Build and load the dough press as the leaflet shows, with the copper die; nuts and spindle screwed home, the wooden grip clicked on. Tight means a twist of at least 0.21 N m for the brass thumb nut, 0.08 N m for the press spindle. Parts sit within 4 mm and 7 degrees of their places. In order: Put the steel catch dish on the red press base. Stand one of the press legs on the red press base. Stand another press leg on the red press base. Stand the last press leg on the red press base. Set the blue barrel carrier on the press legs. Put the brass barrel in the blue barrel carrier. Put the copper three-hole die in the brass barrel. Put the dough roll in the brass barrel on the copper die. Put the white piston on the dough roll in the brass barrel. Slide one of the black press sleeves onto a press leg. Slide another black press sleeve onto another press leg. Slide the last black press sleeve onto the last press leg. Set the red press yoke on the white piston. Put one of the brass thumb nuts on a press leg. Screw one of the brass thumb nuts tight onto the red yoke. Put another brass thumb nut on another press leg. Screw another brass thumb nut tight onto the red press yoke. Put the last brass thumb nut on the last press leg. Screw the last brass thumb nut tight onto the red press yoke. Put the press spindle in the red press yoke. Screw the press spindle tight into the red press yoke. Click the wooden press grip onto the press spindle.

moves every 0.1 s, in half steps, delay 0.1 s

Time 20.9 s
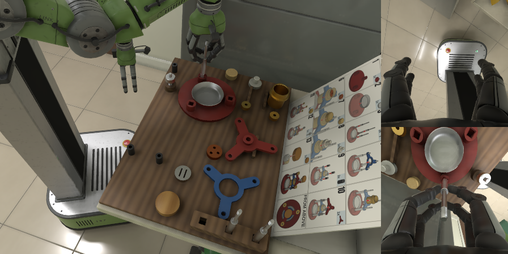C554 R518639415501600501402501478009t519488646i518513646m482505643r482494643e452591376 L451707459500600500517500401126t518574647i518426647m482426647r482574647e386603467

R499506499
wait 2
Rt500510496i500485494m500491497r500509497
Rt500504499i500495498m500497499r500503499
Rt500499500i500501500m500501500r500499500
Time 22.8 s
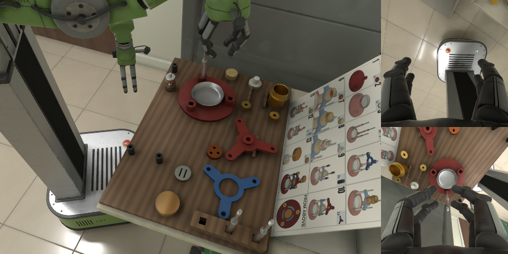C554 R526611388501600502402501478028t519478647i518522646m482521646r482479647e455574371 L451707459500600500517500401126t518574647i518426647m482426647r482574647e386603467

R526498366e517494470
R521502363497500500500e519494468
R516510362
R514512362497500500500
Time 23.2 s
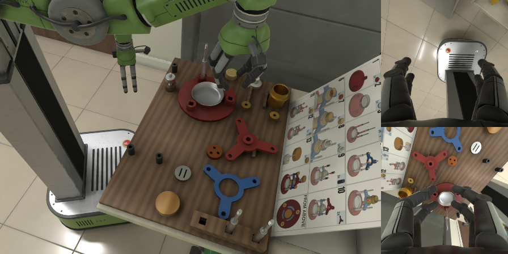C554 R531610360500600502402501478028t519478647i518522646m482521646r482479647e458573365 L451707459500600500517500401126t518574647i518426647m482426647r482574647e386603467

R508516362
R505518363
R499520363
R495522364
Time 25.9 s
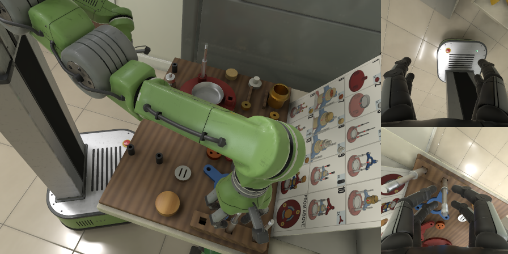C554 R530642300500600500402500478028t519478647i518522646m482521646r482479647e467584343 L451707459500600500517500401126t518574647i518426647m482426647r482574647e386603467

hold
hold
Rt500505500i500496500m500495500r500506500
Rt500511500i500490500m500490500r500511500
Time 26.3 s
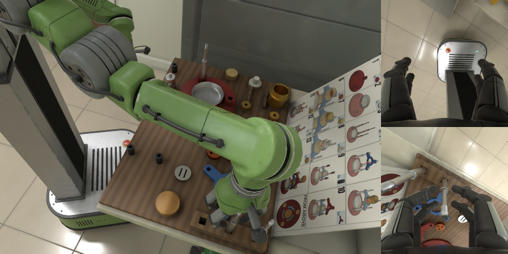C554 R530643300500600500402500478028t519478647i518522646m482521646r482479647e467584344 L451707459500600500517500401126t518574647i518426647m482426647r482574647e386603467

Rt500511500i500489500m500490500
Rt500505500i500496500m500495500r500506500
Rm500499500
Rt500506497i500492496m500493497r500508496
Rt500512494i500483492m500486493r500515492
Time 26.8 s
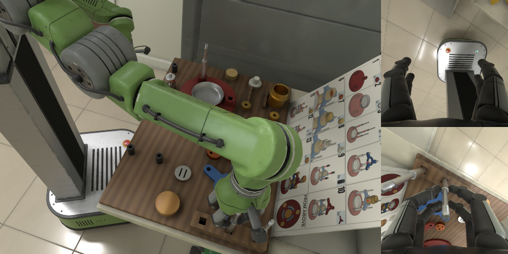C554 R530643300500600500402500478013t519487647i518515647m482512646r482488647e467584344 L451707459500600500517500401126t518574647i518426647m482426647r482574647e386603467

Rt500515493i500478490m500481491r500519490
R497484500m500486493r500514493
R499460501
R500430506e503466500 Le500498500
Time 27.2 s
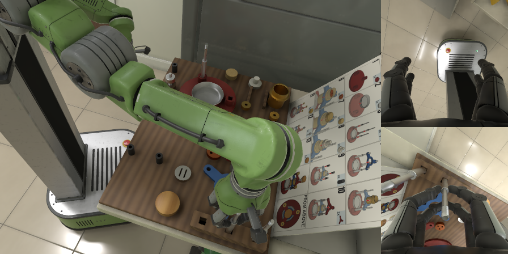C554 R530641300500600500402500478009t519488646i518514646m482506643r482495643e467583343 L451707459500600500517500401126t518574647i518426647m482426647r482574647e386603467

R499402516
R500392538
R502402568
R505426597
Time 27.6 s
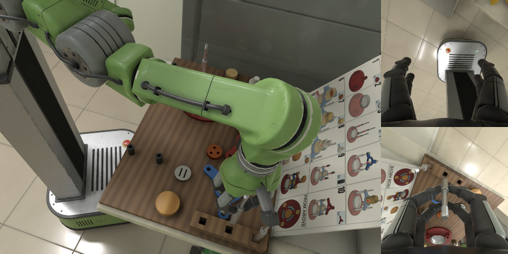C554 R531625303501600500402500478009t519488646i518513646m482506643r482495643e467576345 L451707459500600500517500401126t518574647i518426647m482426647r482574647e386603467

R507448619
R506472629
R506490631
R508504633
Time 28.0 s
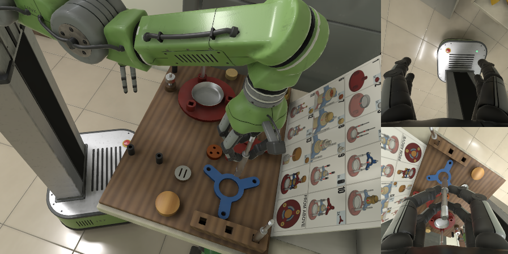C554 R532613325500600499402500478009t519488646i518513645m482506643r482495643e464572354 L451707459500600500517500401126t518574647i518426647m482426647r482574647e386603467

R508514633
R506522631
R505528630
R506534629
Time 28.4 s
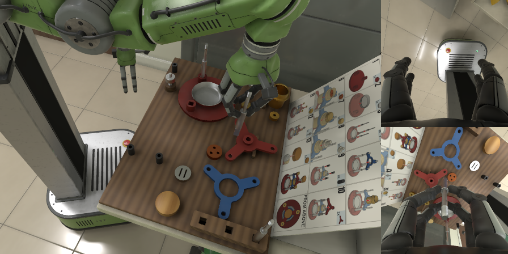C554 R535616352500600499402500478009t519488646i518513645m482506643r482495643e462576362 L451707459500600500517500401126t518574647i518426647m482426647r482574647e386603467

R506538626
R506544623
R506548617
R504544599503500500500
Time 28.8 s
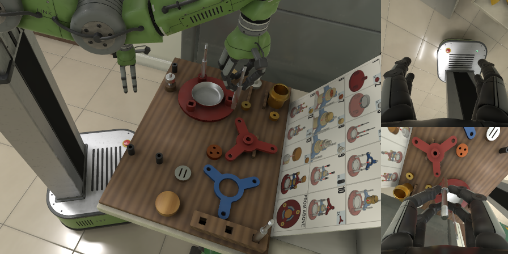C554 R536624378499600499402499478009t519488646i518513645m482506643r482495643e463582369 L451707459500600500517500401126t518574647i518426647m482426647r482574647e386603467

R503534571
R500520541
hold
R497500503
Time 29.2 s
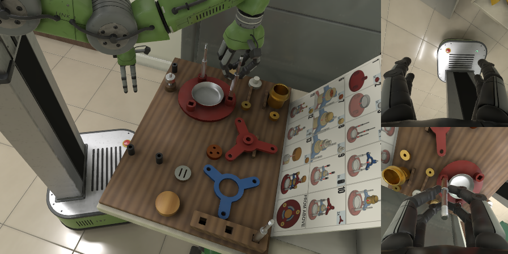C554 R538631394499600500402499478009t519488646i518513645m482506643r482495643e466586374 L451707459500600500517500401126t518574647i518426647m482426647r482574647e386603467

hold
hold
hold
R497510500
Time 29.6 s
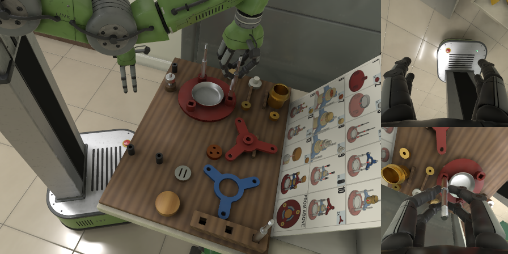C554 R538631394499600500402499478009t519488646i518513645m482506643r482495643e466586374 L451707459500600500517500401126t518574647i518426647m482426647r482574647e386603467

R497522500500500497500
R499526499
R499522499
R499524499
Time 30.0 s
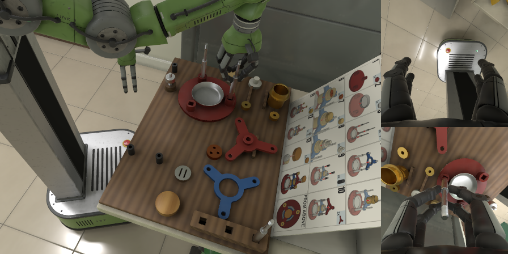C554 R538635394500600500402500478009t519488646i518513645m482506643r482495643e465588374 L451707459500600500517500401126t518574647i518426647m482426647r482574647e386603467

R497526500
R497518500
hold
hold
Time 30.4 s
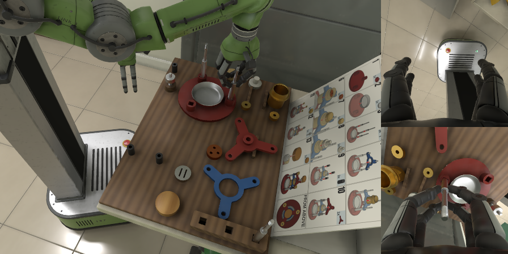C554 R538640394500600500402500478009t519488646i518513645m482506643r482495643e464591374 L451707459500600500517500401126t518574647i518426647m482426647r482574647e386603467

hold
hold
hold
R497500497
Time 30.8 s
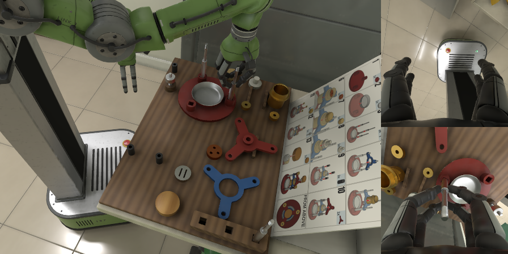C554 R538640394501600500402501478009t519488646i518513645m482506643r482495643e464591374 L451707459500600500517500401126t518574647i518426647m482426647r482574647e386603467

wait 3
Rt500507497i500490496m500493497r500507497
Rt500501500i500499500m500499500r500501500
Rt500499500i500501500m500501500r500499500
Rt500498500i500502500m500502500r500498500
R499498499t500498500i500502500r500498500
R499492499t500498500i500502500m500502500r500497500
